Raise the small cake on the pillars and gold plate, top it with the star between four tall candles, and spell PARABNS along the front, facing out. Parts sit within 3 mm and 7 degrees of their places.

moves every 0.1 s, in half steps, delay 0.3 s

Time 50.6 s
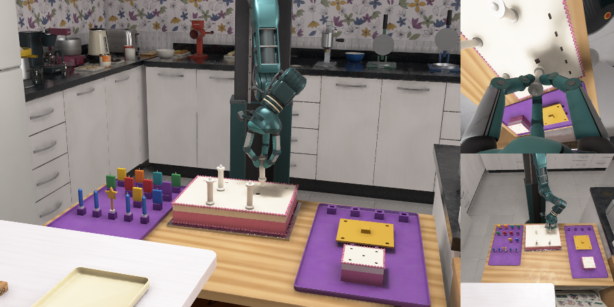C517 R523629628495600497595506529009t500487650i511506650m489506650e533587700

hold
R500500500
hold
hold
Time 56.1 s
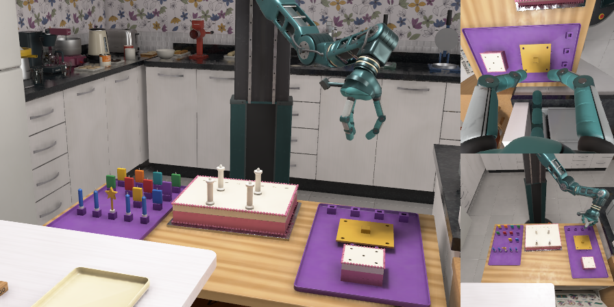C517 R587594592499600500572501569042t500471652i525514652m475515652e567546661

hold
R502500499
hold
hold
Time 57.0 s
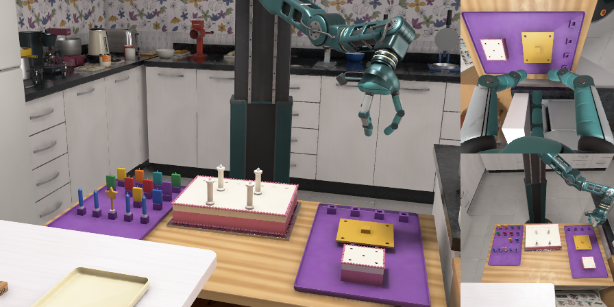C517 R593592589500600500571500571042t500471652i525514652m475515652e571537658

R500540500e500534500
R500548500e500536500
R500544500e502536499
R500538500e502536499
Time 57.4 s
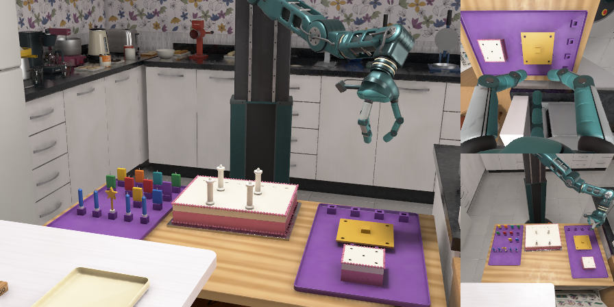C517 R593599589500600500571500570042t500471652i525514652m475515652e571543658

R500532500e502536499
R500534500e500538500
R500536500e500538500
R500536500e500536500
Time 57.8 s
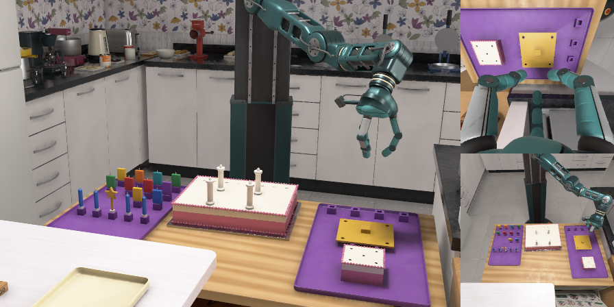C517 R593608589500600500571500570042t500471652i525514652m475515652e571551658

R500536500e500536500
R500536500e500536500
R500536500e500536500
R500536500e500536500
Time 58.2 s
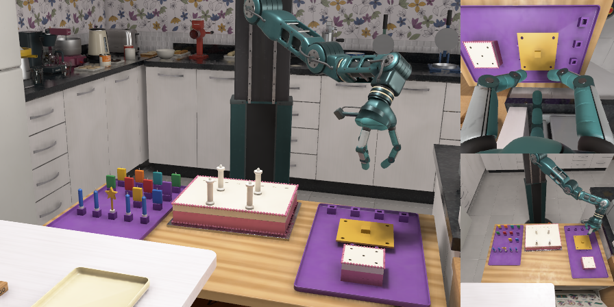C517 R593616589500600500571500570042t500471652i525514652m475515652e571559658

R500538500e500536500
R498534501e500536500
R498530501e500534500
R500530500e502532499
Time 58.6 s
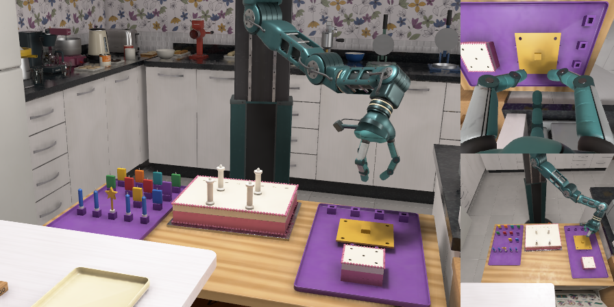C517 R593623589500600500571500570042t500471652i525514652m475515652e571565658

R500536500e502534499
R500534500e502534499
R500534500e500534500
R500534500e502534499
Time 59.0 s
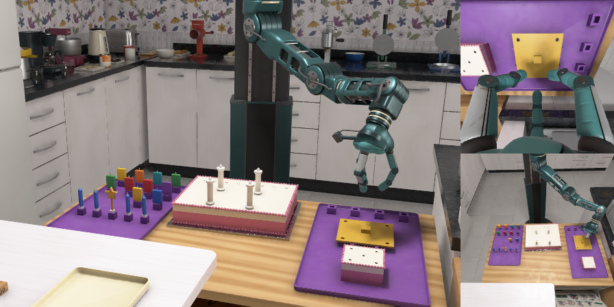C517 R593631589500600500571500570042t500471652i525514652m475515652e571574658

R500534500e502534499
R500534500e502534499
R500534500e500536500
R500536500e500536500
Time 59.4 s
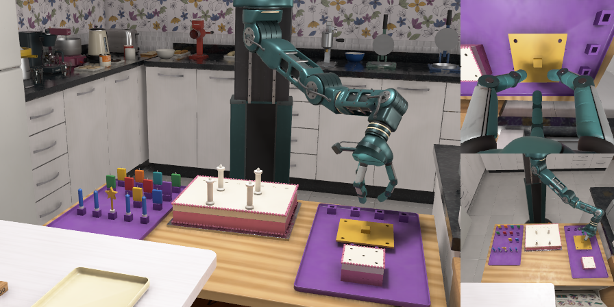C517 R593638589500600500571500570042t500471652i525514652m475515652e571581658

R500534500e500536500
R500534500e500536500
R500536500e500536500
R498536501e500536500
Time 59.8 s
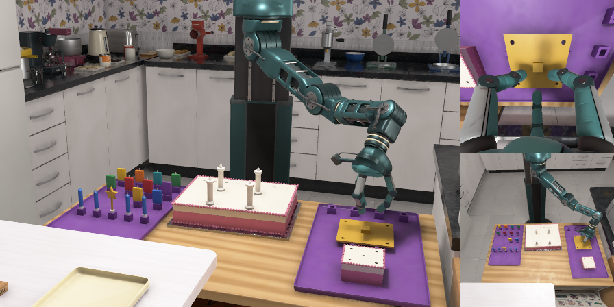C517 R593646589500600500571500570042t500471652i525514652m475515652e571589658

R498530501e500534500
R500520500e502530499
Re502520499
hold
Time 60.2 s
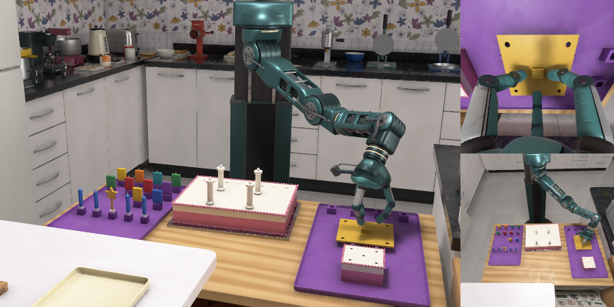C517 R593653589500600500571500570042t500471652i525514652m475515652e571595658

R500500500
R498502501
hold
hold
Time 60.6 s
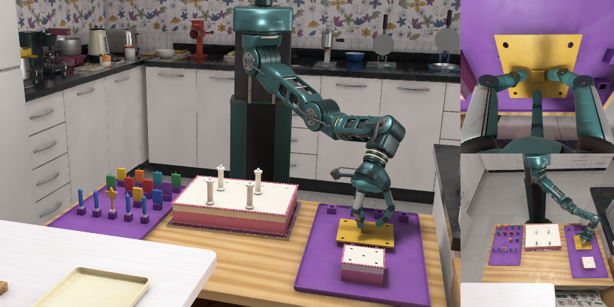C517 R593654589500600499571500570042t500471652i525514652m475515652e571599658

R500512500t500504501i497498501m503498501
R500530503503500500500
R500534503t500505500i496498500m504498500
R500524500t500506500i495497500m505497500
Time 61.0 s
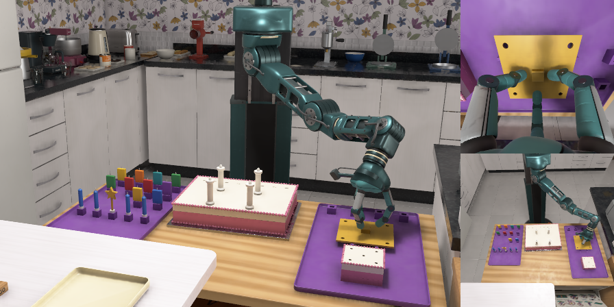C517 R593655589500600500571500570041t500471652i525514652m475514652e571599658

R500516500t500505500i495497500m505497500
Rt500505500
Rt500501500i499500500m505497500
Rm505497500
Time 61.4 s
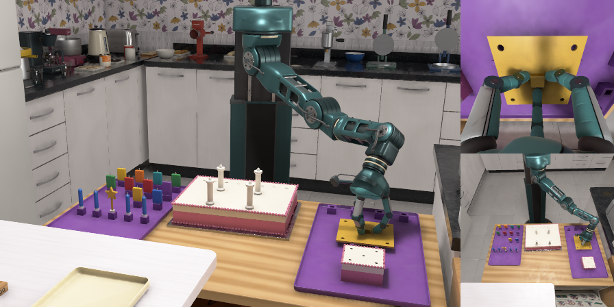C517 R593659589500600500571500570029t500478653i520512653m480511653e571597657

Rm505497500
Rt500505498i494496497m505497497
Rt500513494i483490492m514492492
Rt500521490i475485485m522487485
Rt500521490i474484484m524486484
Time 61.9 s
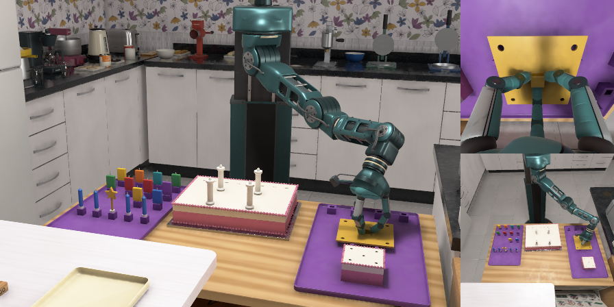C517 R593659589500600500571500570025t500479653i520512653m485509653e571597657

hold
Rt500520490
hold
R500510503
R500504503
R498502501
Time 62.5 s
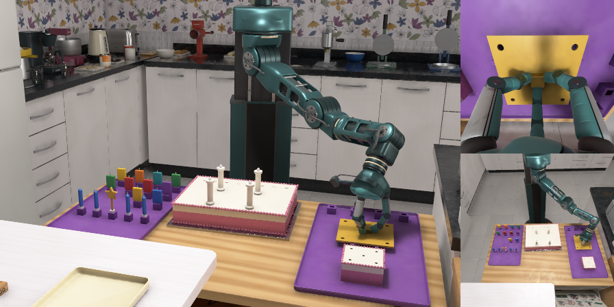C517 R593659589500600500571500570020t500481651i518510651m487508651e571597657

R498502501
hold
Rt500517492i478486487m519489488
Rt500514494i482488490m515492491
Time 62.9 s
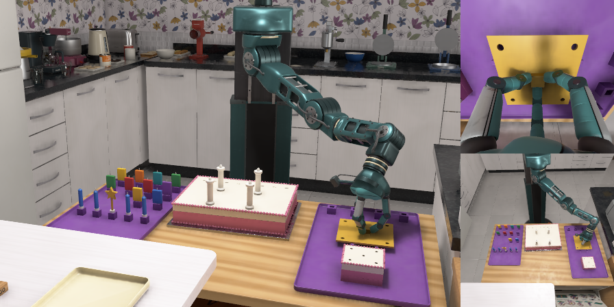C517 R593659589500600500571500571020t500481651i518510652m487507651e571598657

R498496501i482488490
R500486500t500515493i481487489m517491490e498492504
R500468500t500514494i482488490m515491491e498476501
R500452500i482488490e498464501
R500450500i482488490e498462501
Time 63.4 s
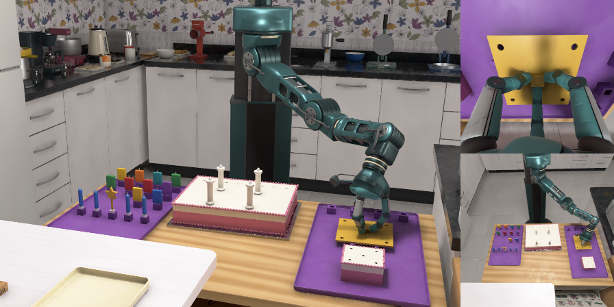C517 R593658590500600501571500570020t500481652i518510652m487508651e571598658

R500460500t500516493i481487489m516491490e500466500
R500470500t500517492i480486488m518490489e498470501
R500470500t500518491i478485487m519489488e498470501
R500466500i477485486m520489487e498468501
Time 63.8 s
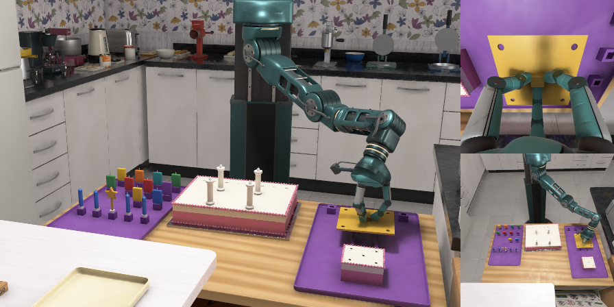C517 R593649589500600501571500571020t500481652i518510652m487508651e571591658

R500466500t500520490i476484485m521488486e498466501
R500468500t500521489i475483484m522488485e498466501
R500468500i475483484e498468501
R500468500i475483484e498470501
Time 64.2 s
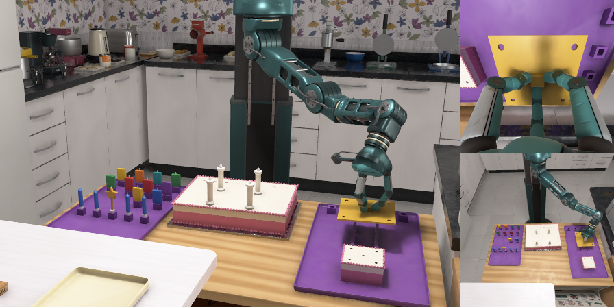C517 R593643589500600501571499571020t500481652i518510652m487507651e571586658

R500472500i475483483e498470501
R498482501i475483483e498470501
Ri475483483e497480502
Ri476483483
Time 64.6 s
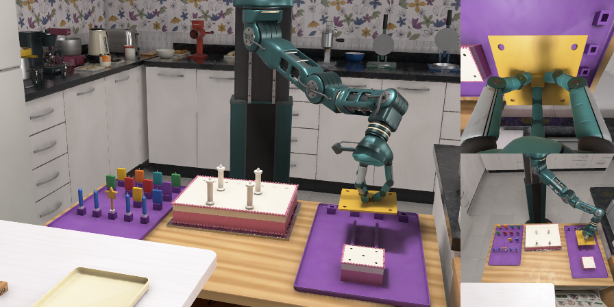C517 R593636589500600501571499571020t500481652i518510652m487507651e571579658

Ri476483483
R502498499i476483483
Rt501521489i476483484
R492496503t501521489i476482484
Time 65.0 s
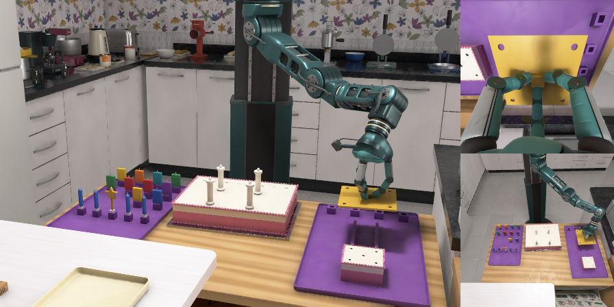C517 R593635590500600501571499570020t500481652i518510652m487507651e571575658

R478494507t501521489i476482484
R455490514t501521489i476482484
R434486523t501521489i476482484
R415484530t501521489i476482484
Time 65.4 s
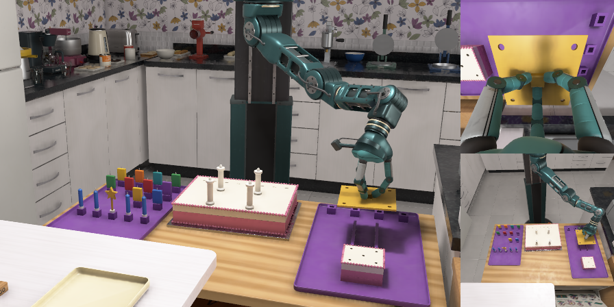C517 R592634590500600501571500571020t500481652i518510652m487507651e570575658

R404478533500498500500t501521489i476482484
R397476534t501521489i476482484
R396476535t501521489i476482484
R396478535500500503500t501521489i476482484m522488486
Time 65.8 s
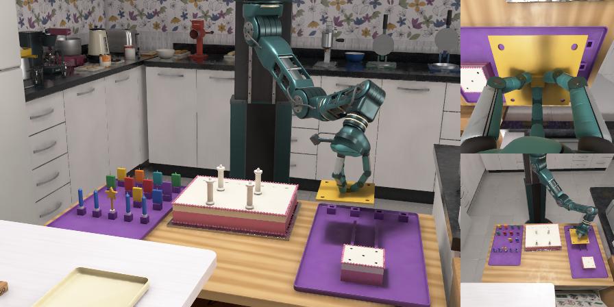C517 R574631596500600500571500571020t500481652i518510652m487507651e559595664

R397478534t501521489i476482484m522488486
R397476534t501521489i476482484m522488486
R397476534501498502500t501521489i476482484m521488486
R397478534t501521489i476481483
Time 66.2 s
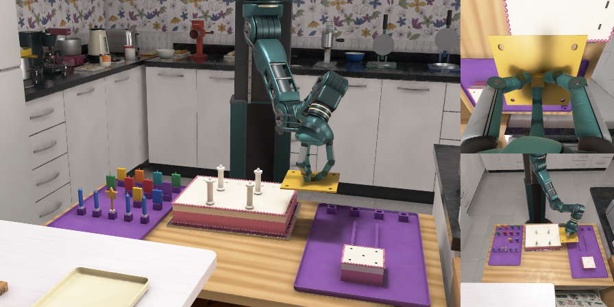C517 R554627602499600500570500571020t500481652i518510652m487507651e550603668

R396478535t501521488i476481483
R397480534501500502500t501521488i476481483
R399486533t501521489i476481483
R408496531500500503500t501521489i476481483
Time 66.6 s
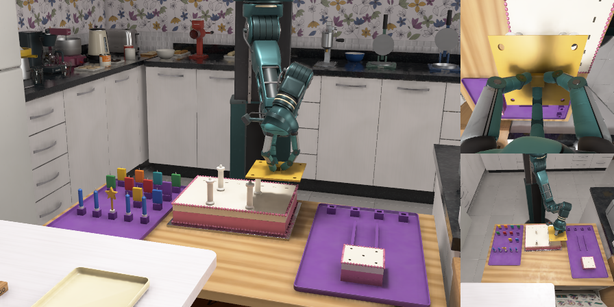C517 R529621611499600500570501572020t500481652i518510652m487507651e536609671

R428512525t501521489i476481483m521489486
R454522515t501521489i476481483
R479522506t501520489i476481483
R497518502t501520489i476481483m521489487
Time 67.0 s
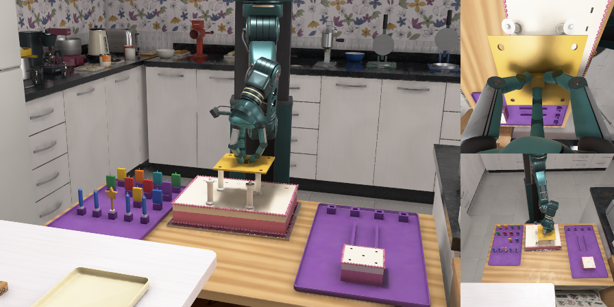C517 R510621617498600500570501572020t500481652i518510652m487507651e526612674

R500510500t501521489i476481483m521489487
Rt501521489i476481483m521489487
Rt501521489i476481483m521489487
Rt501521489i476481483m521489487
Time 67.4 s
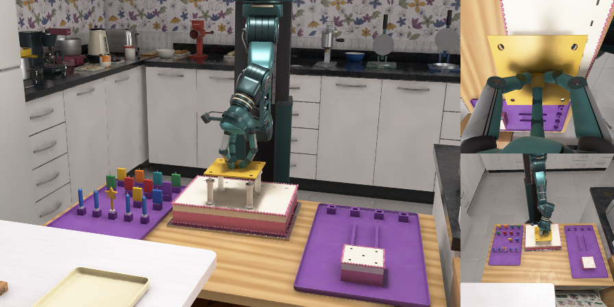C517 R507625618498600500570501572020t500481652i518510652m487507651e524614677

Rt501521489i476481483m521489487
Rt501521489i476481483m521489487
Rt501521489i476481483m520489487
Rt501521489i476481483m520489487
Rt501521489i476481483m520489487
Rt501521489i476481483m520489487
